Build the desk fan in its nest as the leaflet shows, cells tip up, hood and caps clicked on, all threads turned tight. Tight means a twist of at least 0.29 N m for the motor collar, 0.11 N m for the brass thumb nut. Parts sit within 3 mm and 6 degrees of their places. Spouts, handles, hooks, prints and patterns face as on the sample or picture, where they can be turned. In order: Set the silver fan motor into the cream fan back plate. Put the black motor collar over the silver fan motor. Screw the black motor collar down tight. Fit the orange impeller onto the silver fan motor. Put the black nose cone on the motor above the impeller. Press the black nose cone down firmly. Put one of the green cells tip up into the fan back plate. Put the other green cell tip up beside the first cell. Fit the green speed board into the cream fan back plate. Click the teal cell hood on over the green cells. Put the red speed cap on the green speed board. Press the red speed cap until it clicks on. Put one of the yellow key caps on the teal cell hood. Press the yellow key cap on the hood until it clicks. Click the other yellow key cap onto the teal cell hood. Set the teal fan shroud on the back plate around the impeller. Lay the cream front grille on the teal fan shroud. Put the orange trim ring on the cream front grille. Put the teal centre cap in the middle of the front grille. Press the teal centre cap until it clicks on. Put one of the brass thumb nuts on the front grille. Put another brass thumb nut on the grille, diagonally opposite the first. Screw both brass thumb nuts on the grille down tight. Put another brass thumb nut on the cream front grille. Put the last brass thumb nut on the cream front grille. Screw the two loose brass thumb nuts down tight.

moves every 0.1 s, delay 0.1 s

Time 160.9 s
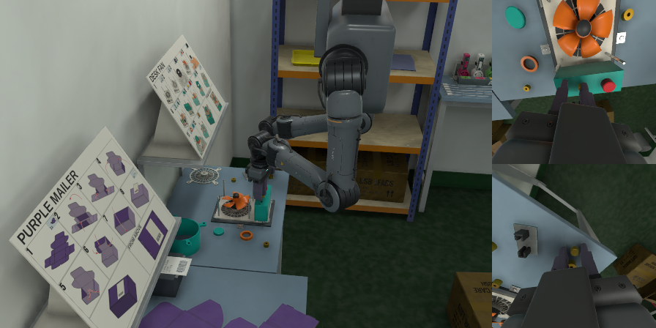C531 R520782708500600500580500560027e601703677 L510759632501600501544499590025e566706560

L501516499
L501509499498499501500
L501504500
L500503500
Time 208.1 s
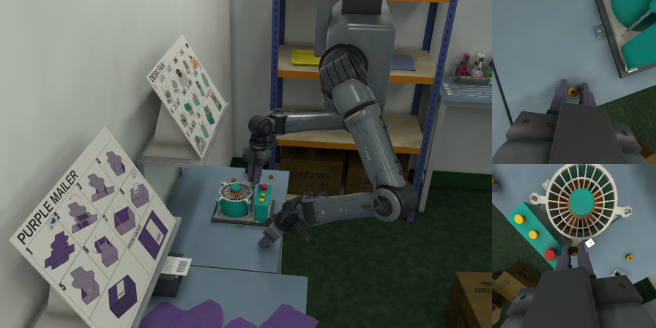C531 R504758655489598483418501557017e597704677 L513780593457585530557500582027e593687522

hold
hold
R500502500500500500510
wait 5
R500500500502498499500
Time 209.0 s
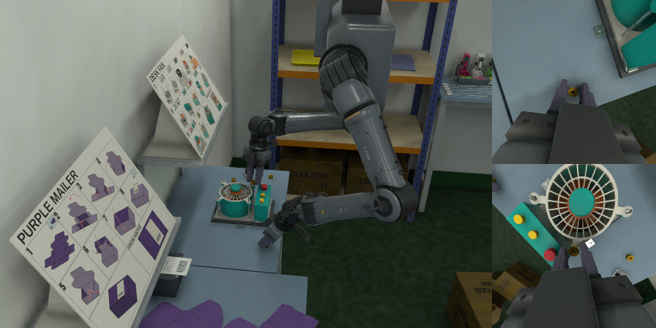C531 R504759655489598483418501557027e597704677 L513780593457585530557500582027e593687522

R499500500505496498500
R499500500507494497500
R499500499508493496500
R500501499508493495500
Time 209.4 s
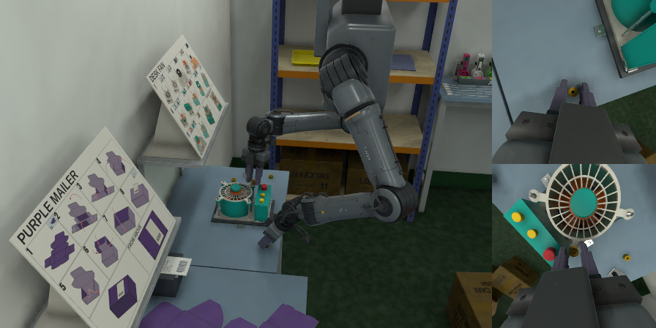C531 R504759655493599490414499551027e592705682 L513780593457585530557500582027e593687522

R499500499508494495500
R499500499506495496500
R500500500
hold
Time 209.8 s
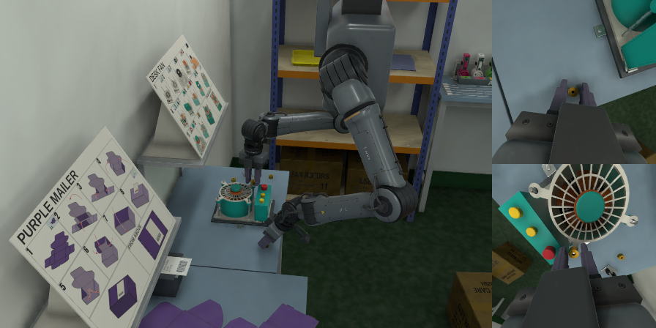C531 R504759654500600500410500543027e587706683 L513780593457585530557500582027e593687522

hold
hold
L499500500500500500493
hold
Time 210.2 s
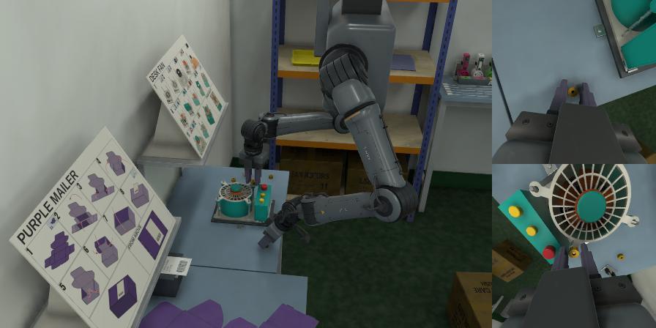C531 R504759654500600500410500544027e587706683 L513780593457585530557500582027e593687522

hold
hold
hold
L500500500500500500493
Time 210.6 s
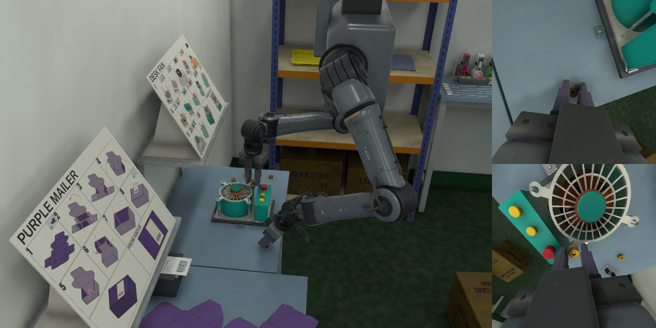C531 R504759654500600500410500544027e587706683 L513780593457585530557500582020e593687522

hold
hold
L500497500
L500491500500500501493
L497482503500500500504
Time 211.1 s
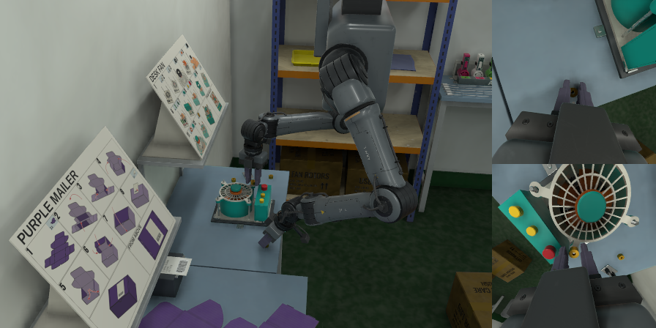C531 R504759654500600500410500544027e587706683 L513779593457585530557500582018e593686522

L492473508500499500500
L483469516500498500500
L474470525500497500500
L468473530500497500500
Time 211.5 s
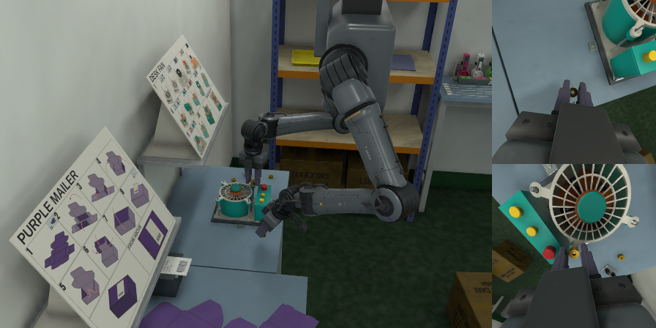C531 R504759654500600500410500544027e587706683 L507767598456585529555500583018e591689524

L466475532500497500500
L466477532500496500500
L466478533500496500500
L465478532500496500500
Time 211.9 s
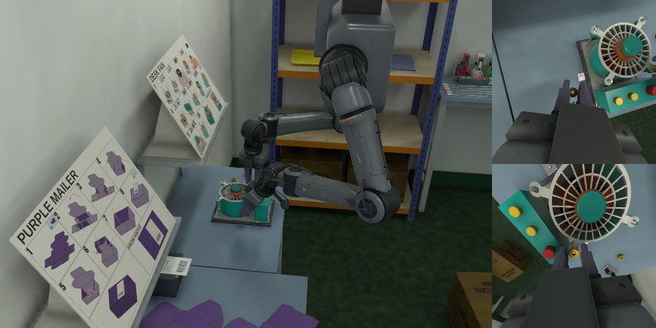C531 R504759654500600500410500544027e587706683 L492756612455585527551500586018e581699538

L465478532500496500500
L466481532500496500500
L467488531500497500500
L474498525500498500500
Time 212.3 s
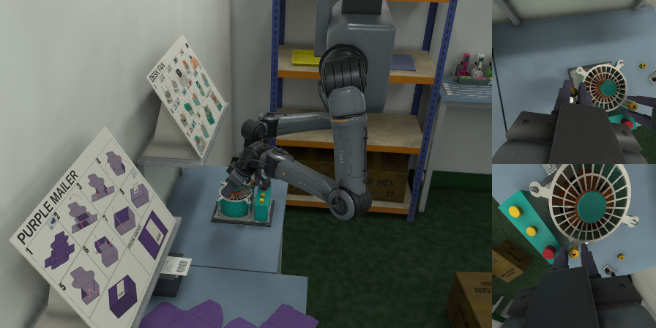C531 R504759654500600500410500544027e587706683 L476747626453585524546500589018e564705551

L485510514500498501500
L494515505
L499512501500500500500
L500507500
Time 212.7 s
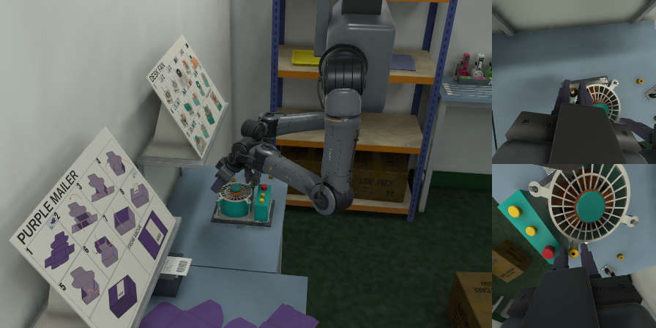C531 R504759654500600500410500544027e587706683 L470751632452585523543500590018e560705555

L500505500
L501504500
hold
hold
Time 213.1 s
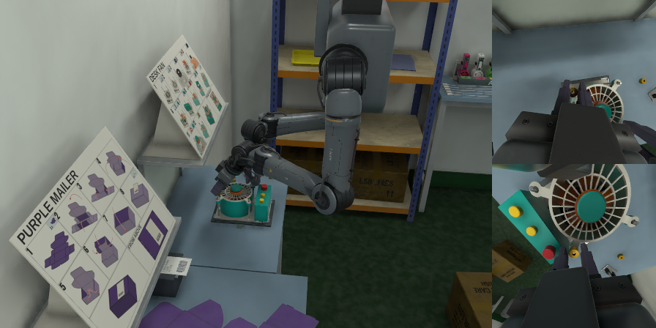C531 R504759654500600500410500544027e587706683 L471753632452585523544500590018e560706555

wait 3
L499501499
hold
L499503499
L499505499
